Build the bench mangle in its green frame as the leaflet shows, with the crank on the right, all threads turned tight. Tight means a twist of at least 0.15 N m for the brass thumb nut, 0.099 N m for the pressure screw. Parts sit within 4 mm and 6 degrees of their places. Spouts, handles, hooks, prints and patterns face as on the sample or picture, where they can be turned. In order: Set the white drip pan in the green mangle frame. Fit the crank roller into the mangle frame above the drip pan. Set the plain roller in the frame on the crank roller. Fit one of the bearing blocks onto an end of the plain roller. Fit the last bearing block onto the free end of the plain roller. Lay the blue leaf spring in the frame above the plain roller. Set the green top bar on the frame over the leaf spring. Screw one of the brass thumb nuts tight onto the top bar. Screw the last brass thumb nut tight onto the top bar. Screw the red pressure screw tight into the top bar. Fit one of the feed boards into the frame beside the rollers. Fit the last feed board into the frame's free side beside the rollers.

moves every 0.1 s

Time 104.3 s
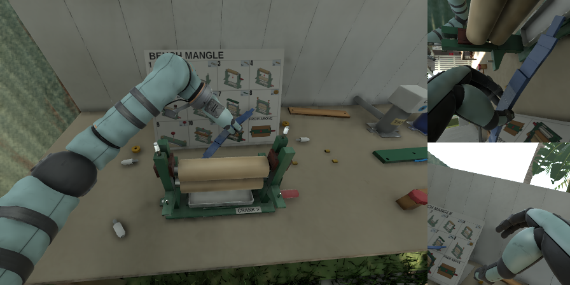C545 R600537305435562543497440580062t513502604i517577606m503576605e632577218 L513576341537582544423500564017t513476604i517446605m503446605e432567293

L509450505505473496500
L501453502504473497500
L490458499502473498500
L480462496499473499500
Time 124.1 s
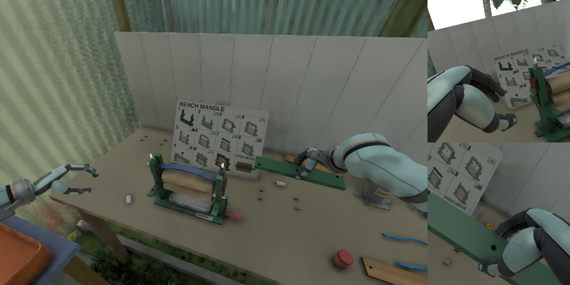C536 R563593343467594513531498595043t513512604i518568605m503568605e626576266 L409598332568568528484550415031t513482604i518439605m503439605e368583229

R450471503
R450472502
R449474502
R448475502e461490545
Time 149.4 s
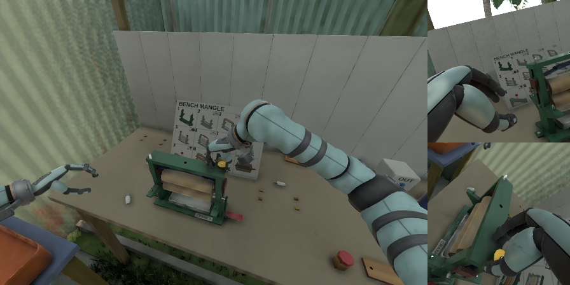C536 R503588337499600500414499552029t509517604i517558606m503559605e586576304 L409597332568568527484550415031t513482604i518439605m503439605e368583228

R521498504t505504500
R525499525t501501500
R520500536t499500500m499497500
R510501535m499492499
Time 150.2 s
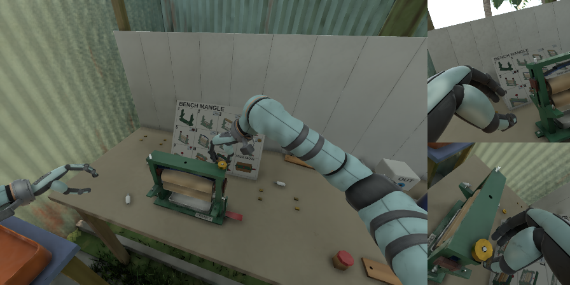C536 R505588344500600501414500552030t504516604i518558606m503558605e585575305 L409598332568568527484550415031t513482604i518439605m503439605e368583228

R496498468t509504500e506504497
R510498482t513509500
R522499506t504504500
R526499525t500501500
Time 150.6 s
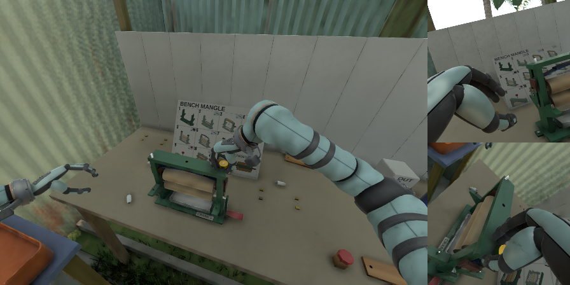C536 R508588338500600500414499551027t514520604i518559606m504561606e590576304 L410597332568568528484551415031t513482604i518439605m503439605e369583229

R518500532
R508500527i499497499m499492498
R497500505i499495499m499497499
R490499484
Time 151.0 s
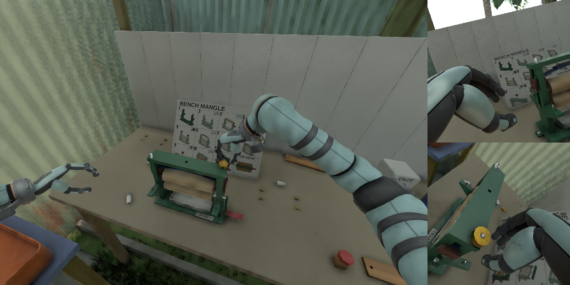C536 R510588346500600500414500551025t513520604i518559605m504558605e588575303 L410597332568568527484550415031t513482604i518439605m503439605e368583228

R491497483m500501500
R496497492
hold
hold
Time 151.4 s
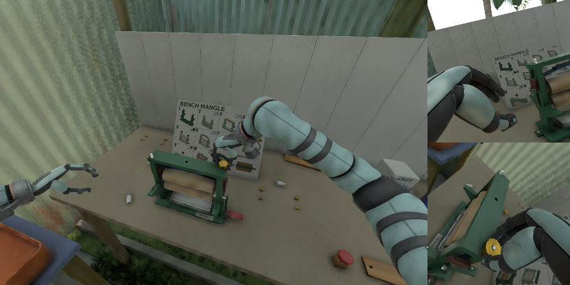C536 R508588343500600500414500552026t513520604i518558605m504559605e589575304 L410597332568568528484551415031t513482604i518439605m503439605e369583229

hold
hold
Rt500505500i500495500m500495500
hold
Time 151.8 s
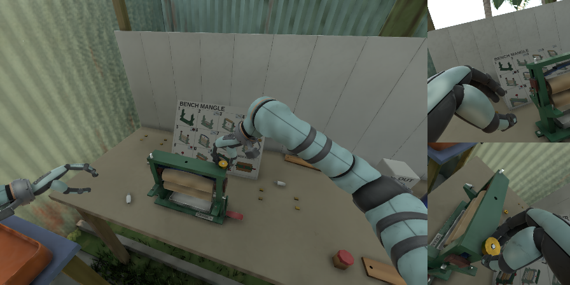C536 R508588343500600500414500552025t513520604i518558605m504558605e588575304 L409597332568568527484550415031t513482604i518439605m503439605e368583228

Rt500501500i500499500m500495500
R501499499t501507498i500495498m500499499
Rt502521493i499486495m500495497
Rt504533486i499478492m500491496
R501499499500504500500t504536483i499476490m500490496
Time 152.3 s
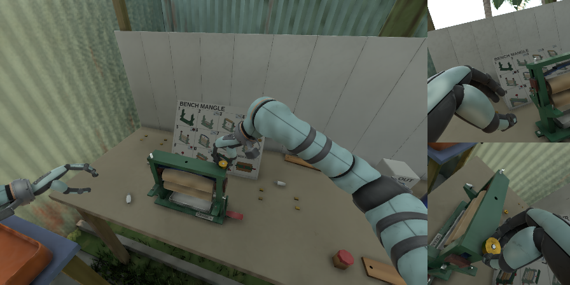C536 R508588343500600500414500552019t513523604i517556605m503553604e588575304 L409597332568568527484551415031t513482604i518439605m503439605e368583228

R501498499500511500500e499500500
R500498499500517500500i499475489
R500499499500518500500
R501498499501518500500t507535483i499476490
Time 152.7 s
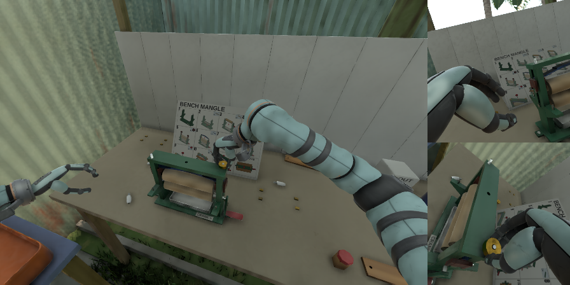C536 R507588343500600500428500569017t509524604i519555605m503553604e588574305 L409597332568568528484551415031t513482604i518439605m503439605e368583229

R501498500501519500500t509534484i498477491
R501499500500519500500t510530487i498480492m501492497
R501498500500518501500t511529488i497482493m501493498
R500498500500518501500t512527489i496483493
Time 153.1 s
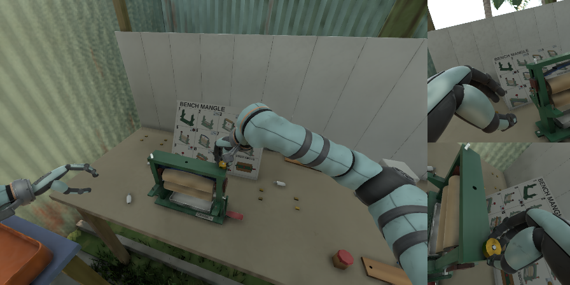C536 R507588343500600500447499585016t506524604i521553605m504553604e588570306 L409597332568568528484551415031t513482604i518439605m503439605e368583229

R500499499500518500500t514525490i496486494m500494497
R501498500500519500500t515523492i496487495
R501498500500519500500t517521493i497488496m499494498e490490505
R501498499500515500500i497489496
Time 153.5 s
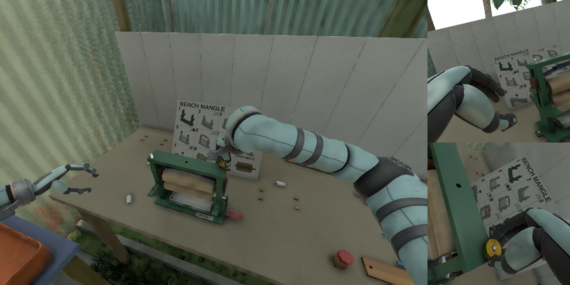C536 R507588343499600501476499597017t504524603i519553605m504554604e585565308 L409598332568568528484551415031t513482604i518439605m503439605e368583229

Rt518523492i498488495m500495498
Rt519522492
hold
Rt519524491i498486495m500494498
Rt510512497i498493498m500497499
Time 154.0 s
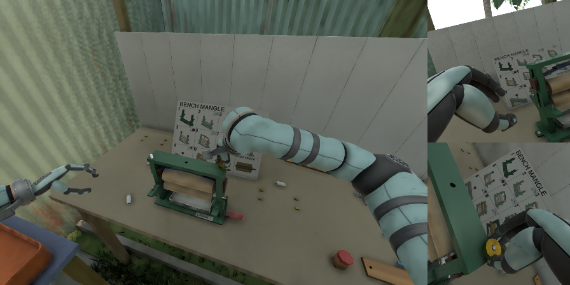C536 R507588343500600501481499598017t505524603i519553605m504554605e584564308 L409598332568568527484551415031t513482604i518439605m503439605e368583229

Rt499500500i500499500m499500500
Rt500499500i500501500m500501500
Rt501498500i500502500m500502500
Rt502498500i500502500m500502500
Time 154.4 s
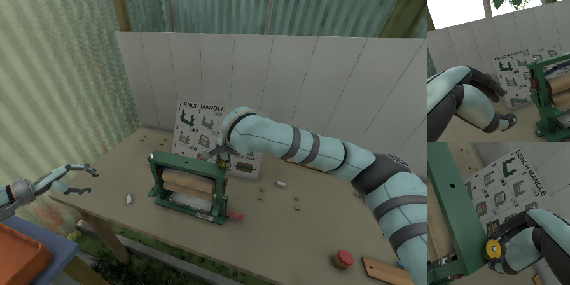C536 R507588343500600501481499598021t503522603i519555605m503555605e584564308 L410598332568568527484551415031t513482604i518439605m503439605e368583229

Rt502498500i500503500m500503500
R501499499t505492500i500508500m500508500
Rt507493501i499508500m500506500
Rt507495501i499505500m500505500
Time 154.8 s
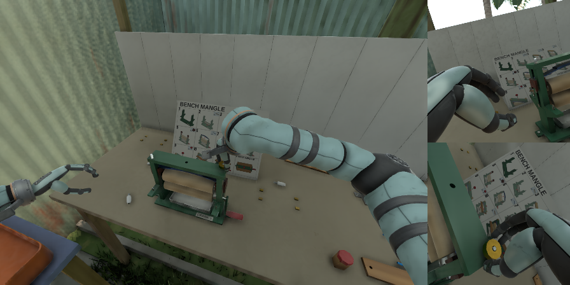C536 R507588343500600501482499598034t509515604i519562605m503562605e584564308 L410598332568568527484551415031t513482604i518439605m503439605e368583229

Rt505499501i499502500
hold
Ri499500500
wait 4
R501498498
hold
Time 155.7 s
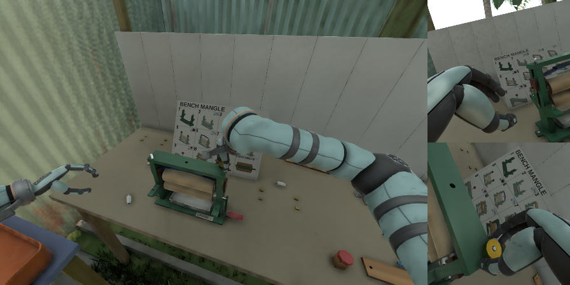C536 R507588343500600501482499598035t512515605i518563605m503563605e584564308 L410598332568568527484551415031t513482604i518439605m503439605e368583229

hold
hold
R501491499i500501500m500501500
R502483499
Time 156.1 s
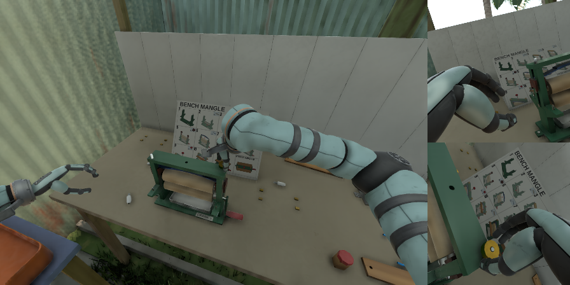C536 R507586343500600501482499598036t512515605i518563605m503564605e584563308 L410598332568568527484551415031t513482604i518439605m503439605e368583229

R508478500501499503500
R516476500503496506500
R530479502505494509500
R543484505506493511500e544521475
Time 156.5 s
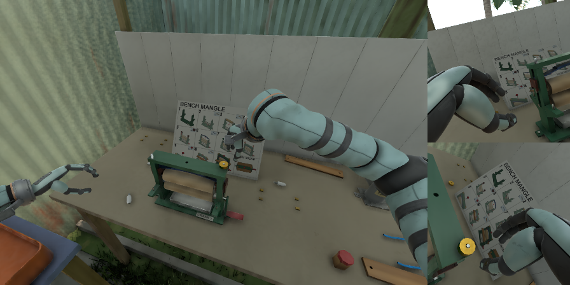C536 R517577344489599506476492597036t512515605i518564605m503564605e593562304 L410598332568568527484551415031t513482604i518439605m503439605e369583229

R552489505507492515500e551531463
R556493504509491518500e552536452
R554495501510490520500e545538446
R551496498510491521500e534539445
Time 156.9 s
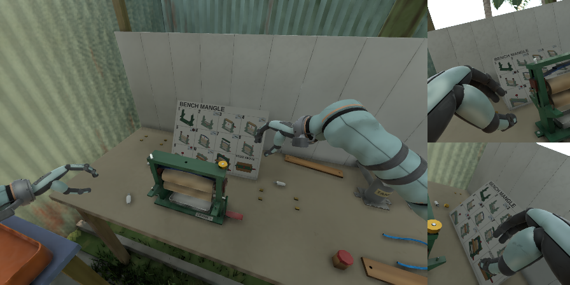C536 R538574346460591515467471590036t512515605i518564605m503564605e614576285 L409597332568568528484551415031t513482604i518439605m503439605e368584229

R552493495508492521500e525536448
R553489494507493520500e516530455
R552485495505495518500e509522466
R549483496503496514500e504513478
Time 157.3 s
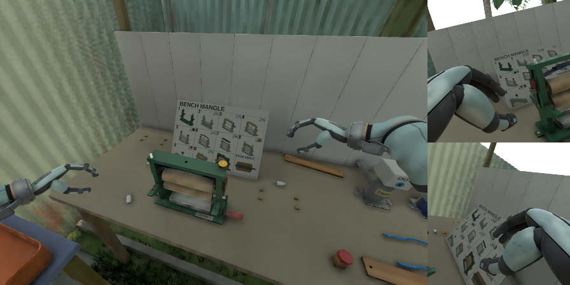C536 R558568344438576518469454584036t512515605i518564605m503564605e622588265 L409597332568568528484551415031t513482604i518439605m503439605e368583229

R542485498501497509500e502506489
R534487499500498506500
R523490500500499504500
R515492500501499502500
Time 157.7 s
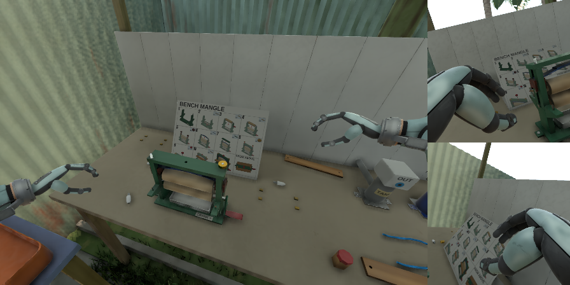C536 R573563344429568517472450582036t512515605i518564605m503564605e623590261 L409597332568568528484551415031t513482604i518439605m503439605e368583229

R507495499
R502498499500500501500
hold
hold
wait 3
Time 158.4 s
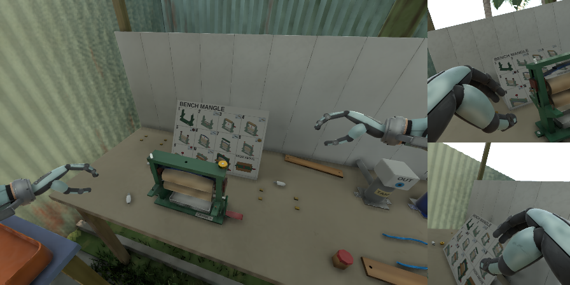C536 R574562344428568517472449581036t512515605i518564605m503564605e623590261 L409597332568568527484550415031t513482604i518439605m503439605e368583229

R499499499
hold
hold
hold
B501503497
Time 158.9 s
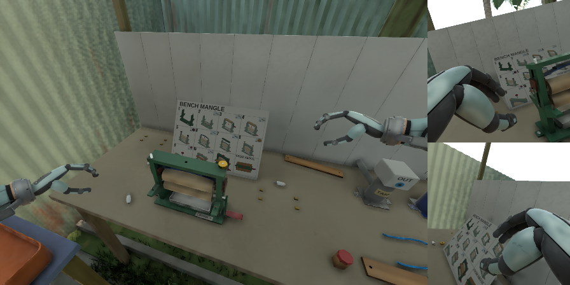C536 R574562344428568517472449581036t512515605i518564605m503564605e623590262 L409597332568568527484550415031t513482604i518439605m503439605e368583229

B503512489
B506524477
B509536466
B512546457
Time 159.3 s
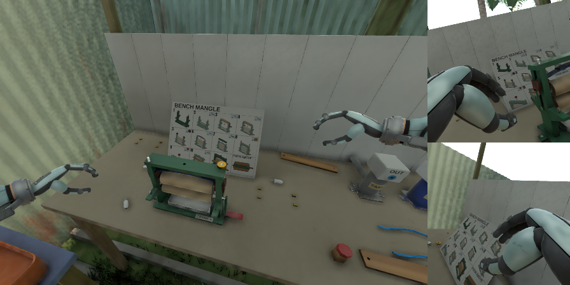C536 R573563344428567517472449581036t512515605i518564605m503564605e620590262 L408597332568568528484550415031t513482604i518439605m503439605e365584229

B515553450
B516557445
B517558443
B517557445
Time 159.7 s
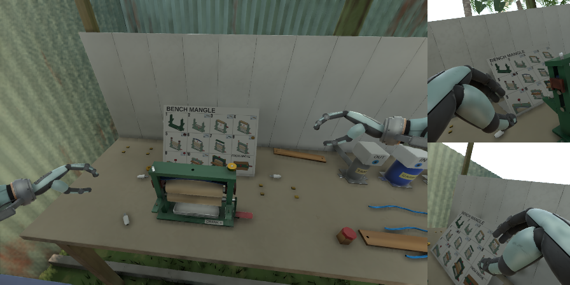C536 R574562344429568517472449581036t512515605i518564605m503564605e624590262 L410598333568568528484551415031t513482604i518439605m503439605e369584230

B515553450
B512546456
R503498498500500500500 B510537464
B507525475
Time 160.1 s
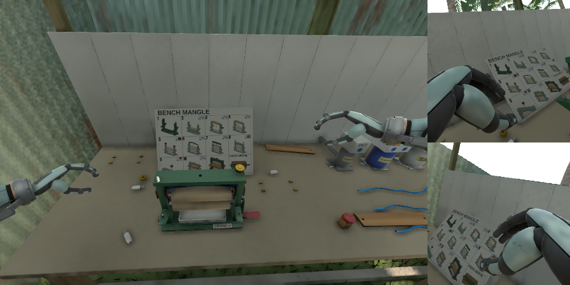C536 R575562344429568517472449581036t512515605i518564605m503564605e625590261 L410598332568568527484551415031t513482604i518439605m503439605e370583229

B503513487
hold
R505500498
hold
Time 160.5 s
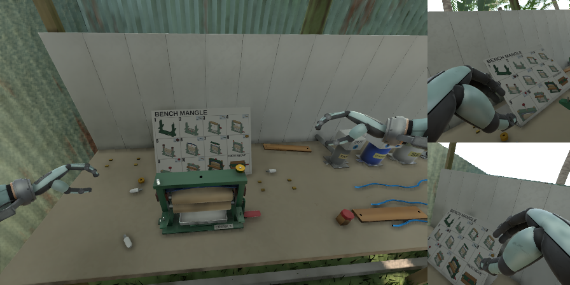C536 R575562344428568517472449582036t512515605i518564605m503564605e623590261 L410597332568568527484550415031t513482604i518439605m503439605e368583229

hold
hold
hold
hold
